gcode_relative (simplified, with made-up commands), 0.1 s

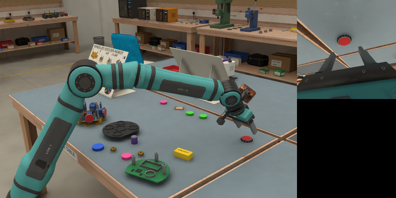R 945 -369 61, 56 1 -83, 0 100 0, 72. Base. Camera -100 -1189 670, 52 78 -34, 82 -56 -4

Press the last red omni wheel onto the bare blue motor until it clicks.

G91 G1 X0.3 Y0.1 Z-4.6 A0.1 B-3.4 C-0.4 S72.1
